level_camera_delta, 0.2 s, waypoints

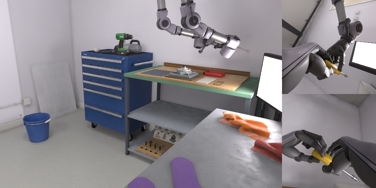R 636 104 1618, 31 35 88, 43 -88 20, 38, tips 15 20 124, 23 73 125, 5 73 125, -11 40 66, -27 38 59. L 606 100 1631, 86 26 -43, 11 73 68, 17, tips 15 -30 124, 22 -59 125, 5 -65 124, -12 -42 56, -28 -40 51. Base. Camera 1243, 0 29 96, 100 -1 0

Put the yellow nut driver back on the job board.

R500500500500500500492t500504500i500497500m500495500r500500500l500500500 L500500500500500500485t505465484i499514495m500522488r500500500l500500500 B500500500
